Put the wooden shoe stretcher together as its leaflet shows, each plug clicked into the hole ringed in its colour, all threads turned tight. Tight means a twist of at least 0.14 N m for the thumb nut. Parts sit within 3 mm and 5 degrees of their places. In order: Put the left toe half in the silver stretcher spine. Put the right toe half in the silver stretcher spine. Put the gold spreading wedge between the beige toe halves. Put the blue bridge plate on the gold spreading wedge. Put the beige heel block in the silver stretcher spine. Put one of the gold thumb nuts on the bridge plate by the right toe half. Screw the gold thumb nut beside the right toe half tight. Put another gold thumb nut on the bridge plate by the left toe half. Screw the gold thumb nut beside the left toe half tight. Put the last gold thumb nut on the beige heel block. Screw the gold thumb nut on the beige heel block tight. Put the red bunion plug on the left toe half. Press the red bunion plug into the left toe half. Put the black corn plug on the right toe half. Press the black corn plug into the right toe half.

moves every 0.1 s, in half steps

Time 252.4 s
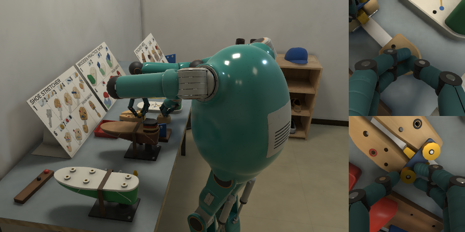C528 R454695620500600500586500550020t500481646i512518647m488517647e528641632 L491692616473582551588500548000t500506645i512497646m488497646e444629550

hold
Rm500502500
hold
R500500500500492500500
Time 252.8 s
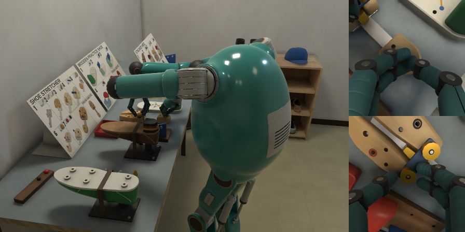C528 R454695620500600500586500551025t500478646i512521647m488521647e528641632 L491692616473582551588500548000t500506645i512497646m488497646e444629550

R500498500500458500500
R500498500500420500500
R500498500500400500500
R500496500500398502500e499484514
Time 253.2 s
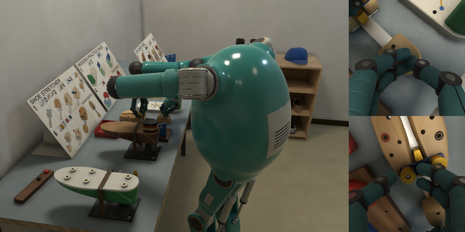C528 R454695620500600501544499590025t500478646i512521647m488521647e528640633 L491692616473582551588500548000t500506645i512497646m488497646e444629550

R502496500500396502500
R502498502500396500500
R502498500500396500500
R500496502500398500500
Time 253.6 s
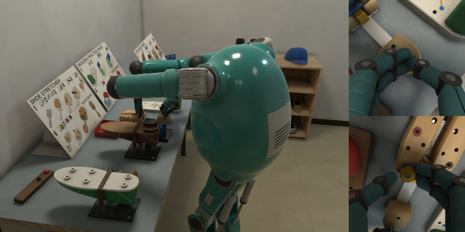C528 R455694620500600501469499595025t500478646i512521647m488521647e528637636 L491692616473582551588500548000t500506645i512497646m488497646e444628550

R502498502500398500500e499484512
R500500502500396500500
R500500500500396502500
R500500500498396500500
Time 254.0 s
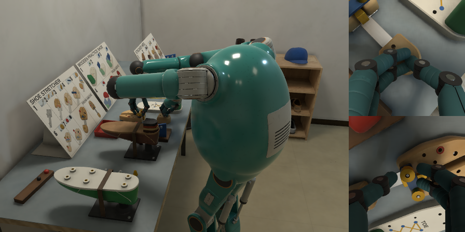C528 R455694620499600502412498547025t500478646i512521647m488521647e528634638 L491692616473582551588500548000t500506645i512497646m488497646e444628550

R500500502498398500500
R500500502500398500500
R500500502500396502500e499486508
R498500500500396502500
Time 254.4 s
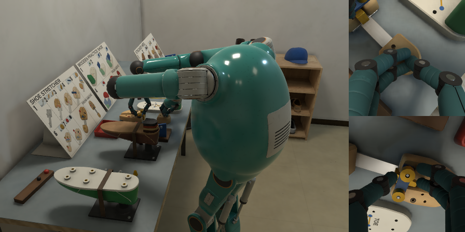C528 R455694620498600501404499472025t500478646i512521647m488521647e528632639 L491692616473582551588500548000t500506645i512497646m488497646e444628550

R498500500500396500500
R500502500500398500500
R498500500500396500500
R498500502500396500500
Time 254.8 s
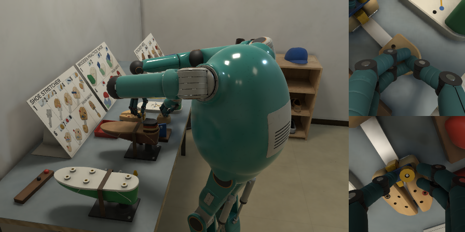C528 R455694621499600500442500419025t500478646i512521647m488521647e528630639 L491692616473582551588500548000t500506645i512497646m488497646e444628550

R498500500500396500500
R500500500500398502500e498486504
R500500500498398502500
R498502500500398500500
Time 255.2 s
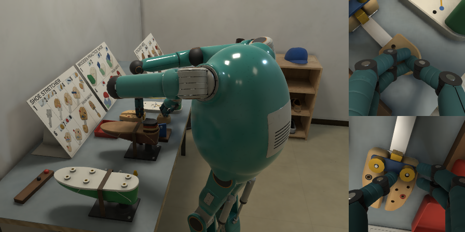C528 R454694621499600500514500401025t500478646i512521647m488521647e527628640 L491692616472582551588500548000t500506645i512497646m488497646e444628550

R498504498500396500500
R498502496500396500500
R500504500500396500500
R500504500500396502500
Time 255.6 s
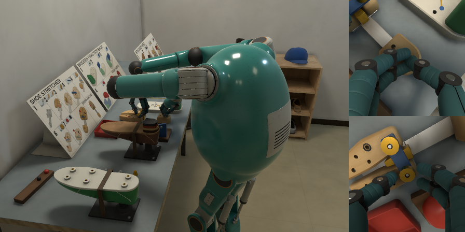C528 R454695620500600500585500447025t500478646i512521647m488521647e526627638 L491692616473582551588500548000t500506645i512497646m488497646e444628550

R500504498498396502500e498492504
R500502498500404500500
R500502500500440500500
R500500500500478500500
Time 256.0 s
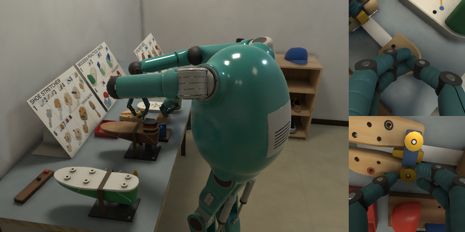C528 R454695620500600500600500499025t500478646i512521647m488521647e526626639 L491692616473582551588500548000t500506645i512497646m488497646e444629550

hold
hold
R500498502t500505500i500496500m500495500
R500498504t500506500i500495500
R498498504t500506500i500495500m500495500
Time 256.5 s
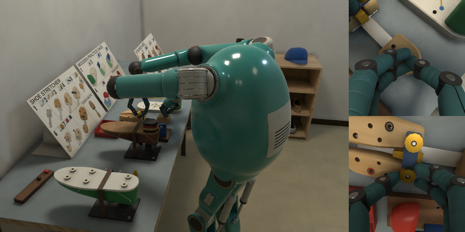C528 R454695620501600500600499499018t500483646i512518647m488517647e526626639 L491692616473582551588500548000t500506645i512497646m488497646e444629550

R498500502500506500500t500505500i500495500m500494500
R500500502500542500500t500502500i500499500m500499500
R500500502500582500500t500505498i500497499m500496499
R500500502500600500500t500508496i500495498m500494497
